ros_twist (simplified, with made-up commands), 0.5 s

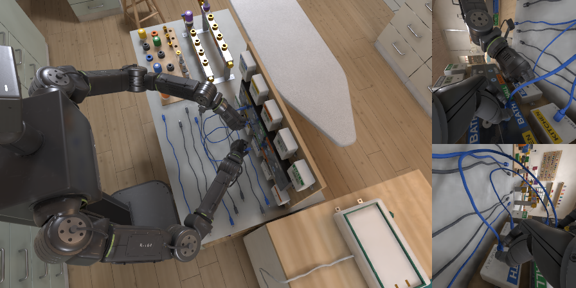R 633 -5 65, 73 0 -68, 0 100 0, 2, tips 13 30 104, 13 50 105, 6 38 52, -9 36 47, -18 35 43. L 632 66 171, 73 1 -68, -1 100 0, 3, tips 12 -27 105, 13 -47 106, 6 -38 53, -8 -36 47, -18 -36 43. Base. Camera 381 -347 1046, 13 38 -92, 95 -31 0

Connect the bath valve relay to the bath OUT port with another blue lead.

right_twist: {linear: {x: 0.016, y: -0.001, z: -0.001}, angular: {x: 0.00, y: 0.00, z: 0.00}}
right_gripper: {position: 0.000}
right_thumb: {thumb_x: 0.000, thumb_y: 0.000, thumb_z: 0.000}
right_index: {index_x: 0.000, index_y: 0.000, index_z: 0.000}
right_middle: {middle_x: 0.000, middle_y: 0.000, middle_z: 0.000}
right_ring: {ring_x: 0.000, ring_y: 0.000, ring_z: 0.000}
right_little: {little_x: 0.000, little_y: 0.000, little_z: 0.000}
left_twist: {linear: {x: 0.012, y: -0.003, z: 0.000}, angular: {x: 0.00, y: 0.00, z: 0.00}}
left_gripper: {position: 0.000}
left_thumb: {thumb_x: -0.002, thumb_y: 0.000, thumb_z: 0.002}
left_index: {index_x: 0.000, index_y: 0.000, index_z: 0.000}
left_middle: {middle_x: 0.000, middle_y: 0.000, middle_z: 0.000}
left_ring: {ring_x: 0.000, ring_y: 0.000, ring_z: 0.000}
left_little: {little_x: 0.000, little_y: 0.000, little_z: 0.000}
cmd_vel: {linear: {x: 0.000, y: 0.000}, angular: {z: 0.000}}
